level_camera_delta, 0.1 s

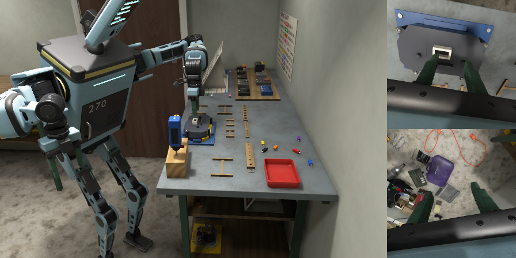R -421 506 772, 1 100 0, 69 0 72, 70. L -13 537 1280, 0 100 0, 19 0 98, 48. Base. Camera 650, -2 44 90, 100 4 0

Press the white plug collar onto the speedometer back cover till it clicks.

R500500501 L508484540501509500522 B500500500
